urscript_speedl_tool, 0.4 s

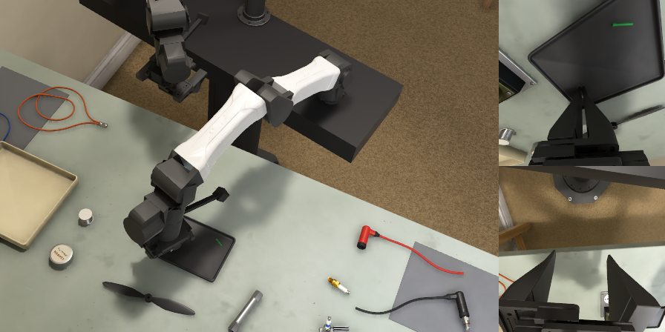R -67 1115 994, 3 100 3, 83 -1 -56, 75. L -61 1208 612, -14 98 -13, 65 0 -76, 3. Camera 1225, 6 82 56, 100 -8 0

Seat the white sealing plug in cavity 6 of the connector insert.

speedl(in_tool([0.000, 0.000, 0.000, 0.00, 0.00, 0.00]), a=5) # right
rq_move(0) # right
speedl(in_tool([0.016, -0.006, -0.011, 0.01, 0.05, 0.25]), a=5) # left
rq_move(248) # left
